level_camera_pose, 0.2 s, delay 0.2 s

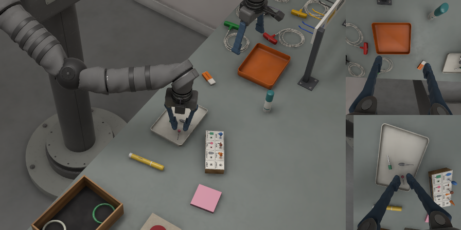R 55 1539 1137, 0 100 0, 99 0 -13, 19. L 288 1420 1419, 0 100 0, -66 0 -75, 124. Camera 1581, 2 79 61, 100 -2 0
R514885534500600500599500487019 L572855605500600500434500425124

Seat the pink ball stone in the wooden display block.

R513887535500600500599500484019
